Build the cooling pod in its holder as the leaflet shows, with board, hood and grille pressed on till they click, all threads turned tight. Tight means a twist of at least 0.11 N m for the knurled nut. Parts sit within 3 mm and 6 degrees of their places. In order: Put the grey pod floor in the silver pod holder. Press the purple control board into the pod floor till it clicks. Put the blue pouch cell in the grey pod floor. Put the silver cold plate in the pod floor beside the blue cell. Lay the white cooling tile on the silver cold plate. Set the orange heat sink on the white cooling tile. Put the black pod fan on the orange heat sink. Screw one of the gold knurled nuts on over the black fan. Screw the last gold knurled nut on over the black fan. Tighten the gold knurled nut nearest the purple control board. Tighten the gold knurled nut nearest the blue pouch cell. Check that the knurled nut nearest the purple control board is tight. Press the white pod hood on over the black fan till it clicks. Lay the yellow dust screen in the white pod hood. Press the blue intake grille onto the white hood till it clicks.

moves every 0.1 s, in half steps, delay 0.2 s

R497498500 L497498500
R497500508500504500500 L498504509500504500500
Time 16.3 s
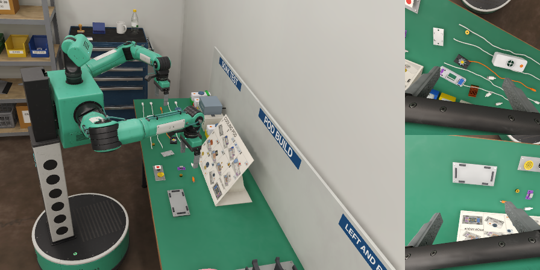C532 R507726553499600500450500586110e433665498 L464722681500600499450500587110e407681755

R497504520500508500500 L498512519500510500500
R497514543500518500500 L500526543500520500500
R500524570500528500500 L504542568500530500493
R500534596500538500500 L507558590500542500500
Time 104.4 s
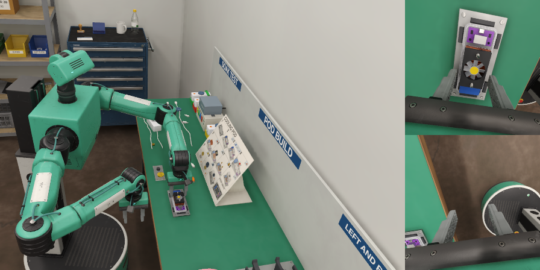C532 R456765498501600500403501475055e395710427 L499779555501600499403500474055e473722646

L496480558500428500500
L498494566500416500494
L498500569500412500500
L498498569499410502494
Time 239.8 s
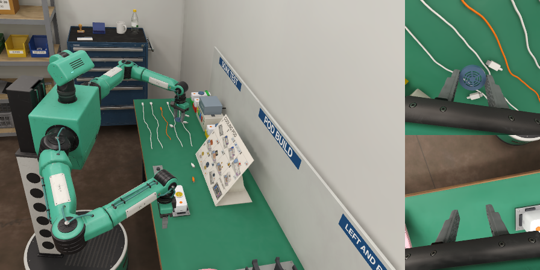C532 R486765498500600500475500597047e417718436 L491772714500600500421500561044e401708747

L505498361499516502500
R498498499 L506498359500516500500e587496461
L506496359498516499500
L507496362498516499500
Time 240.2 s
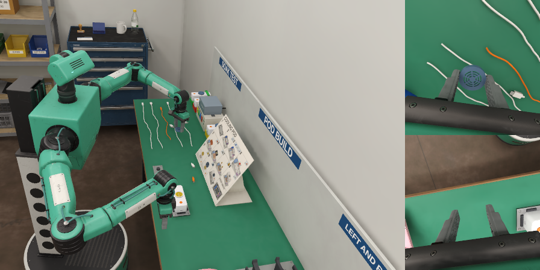C532 R486765497500600500475500597047e416718435 L492772684500600499429500570044e415708742

L506498364498516499500
L507498362500518500500
L505496361500518500500e595496419
L506496359498516499500
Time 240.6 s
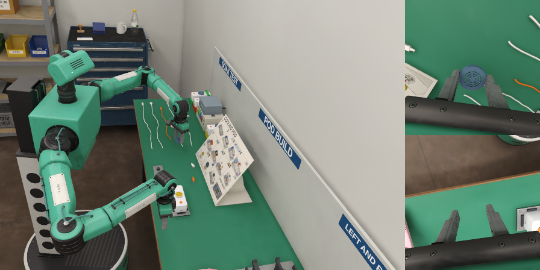C532 R486765497500600500475500597047e416718435 L494771654500600499438501578044e434707730

L506496359498516499500
L507498362498516499500
L507498362498516499500
L507496362498516499500
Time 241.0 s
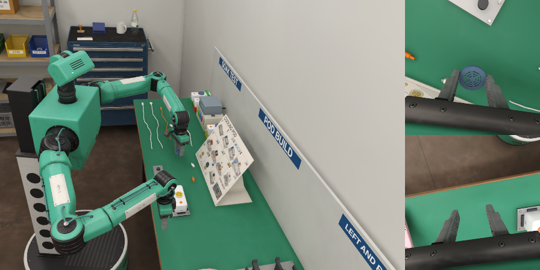C532 R486766497500600500475500597047e416718435 L496771624500600499448501585044e453707712

L505496361500516500500e558498374
L507496362500516500500
L507496362498518499500
L506498364497518498500
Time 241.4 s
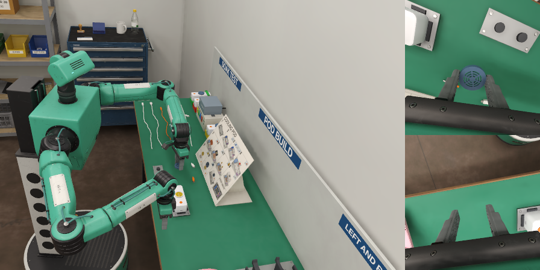C532 R486766497500600500475500597047e416718435 L497771594499600500458500591044e468708687

L507496365498516499500
L508496380498514499500
L506498399500512497500
L504498432500508497500
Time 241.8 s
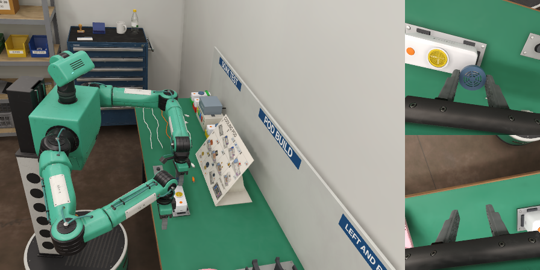C532 R486766497500600500475500597047e416718435 L499770565499600500470500595044e474709659

L501498458498506499500
L501498486
hold
hold
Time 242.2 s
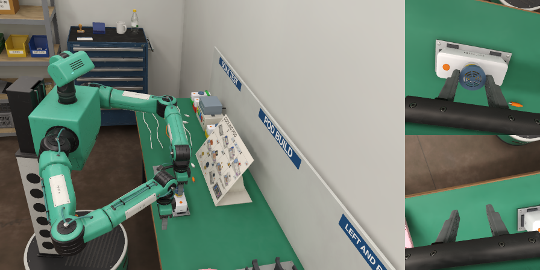C532 R486766497500600500475500597047e416718435 L500770551500600499475501597044e474709642

L499498502
hold
hold
hold
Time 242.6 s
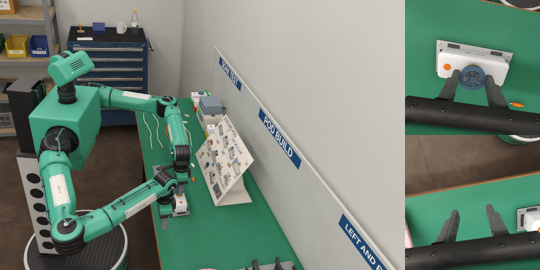C532 R486766497500600500475500597047e416718435 L500770551500600499475501597044e474709642

hold
R498498503 L498498503
R498496506 L498500506
hold
L496498505
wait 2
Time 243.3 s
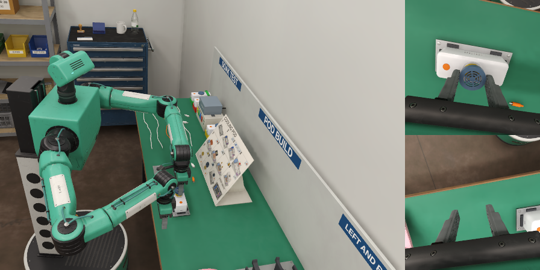C532 R486765498500600500475500597047e417718435 L500771551500600499475501597044e474709642

L500504500
L501512498
L498514499
L497512500
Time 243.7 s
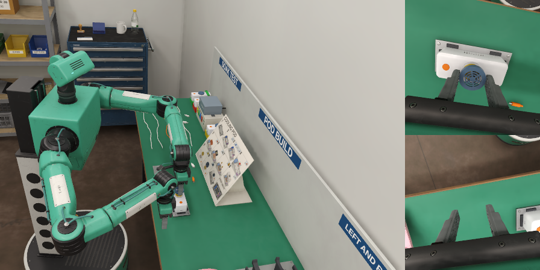C532 R486765498500600500475500597047e417718435 L500771551500600499475501597044e474709642

L499506502
hold
hold
hold
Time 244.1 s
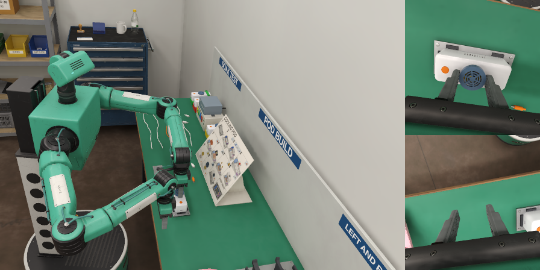C532 R486765497500600500475500597047e417718435 L500774551500600499475501597044e474711642

L496498502
L496500502
hold
L499502502
L499502502
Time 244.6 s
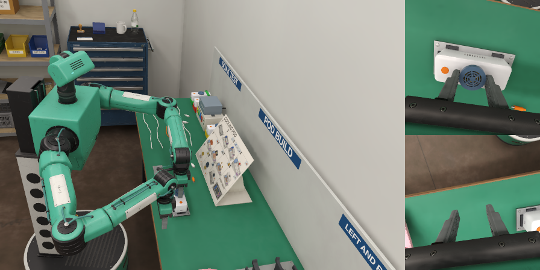C532 R486765497500600500475500597047e417718435 L500774551500600499475501597044e474711642

L496504502
L496504502
L499506502
L499508502
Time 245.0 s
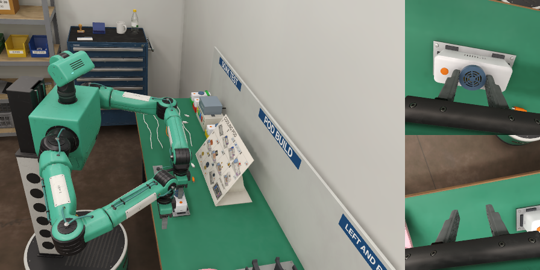C532 R486765497500600500475500597047e417718435 L500775551500600499475501597044e474712642

L499510502
L499512502502500501500
L499498502500500500500
hold
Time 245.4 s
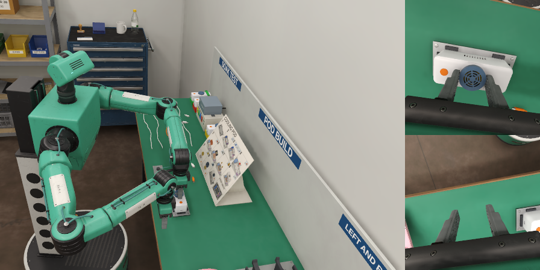C532 R486765498500600500475500597047e417718435 L500776551501600499475501597045e474712642

hold
hold
hold
hold
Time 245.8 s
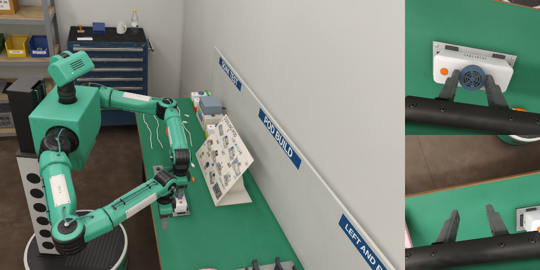C532 R486765498500600500475500597047e417718435 L500776551501600499475501597044e474712642

L499502502
L499506502
L499508502
L499512502
L499514502
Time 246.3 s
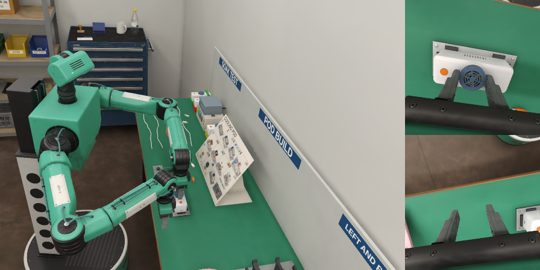C532 R486765498500600500475500597047e417718435 L500776551500600499475501597044e474712642

L499518502
L499522502
L498524503
hold
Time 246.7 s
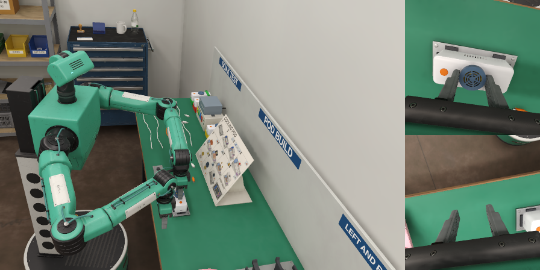C532 R486765498500600500475500597047e417718435 L500776551501600499475501597044e474712641

L498524503
hold
hold
L499514502
L499504502
